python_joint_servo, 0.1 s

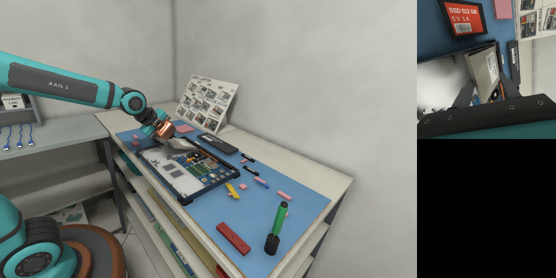R joints -12 -21 132 -2 29 93, 553 105 87, 64 12 -76, 75 15 65, 56. Camera 328 -593 431, 46 78 -43, 87 -49 5
arm.servo_j([-0.218, -0.368, 2.303, -0.036, 0.501, 1.621])
arm.gripper.move(0.056)

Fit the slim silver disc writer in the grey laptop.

arm.servo_j([-0.218, -0.364, 2.342, -0.039, 0.460, 1.624])
